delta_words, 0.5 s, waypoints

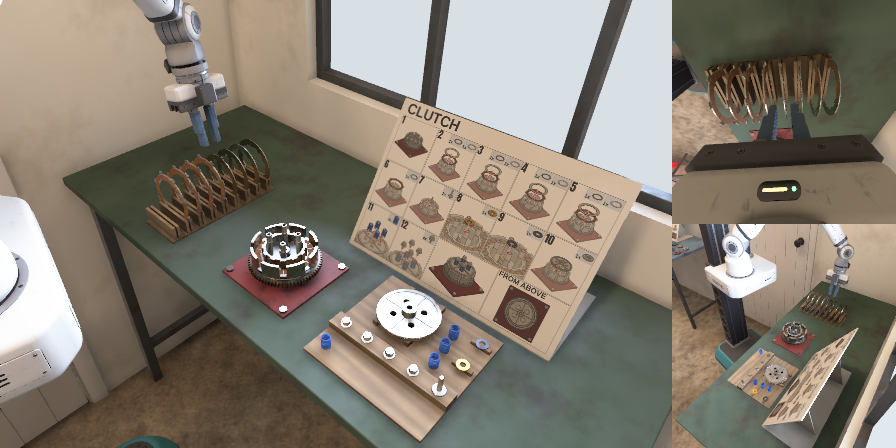R -259 523 946, 15 98 -16, 69 1 72, 18. Camera 672, 0 62 78, 100 -1 0

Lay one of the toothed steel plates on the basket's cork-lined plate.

R right 7 down 38 near 7 tipaway 0
